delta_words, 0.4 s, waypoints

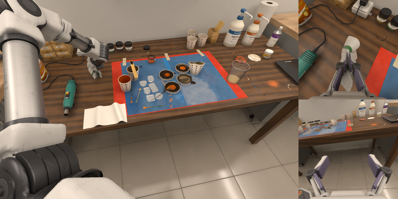R 587 561 181, -24 21 95, 97 12 22, 96. L -315 537 705, -47 71 53, 75 1 66, 5. Camera 1387, 0 76 65, 100 0 0

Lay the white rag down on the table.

R up 1 near 1 tipaway 0 L right 8 down 1 away 29 tipaway 0 close 5
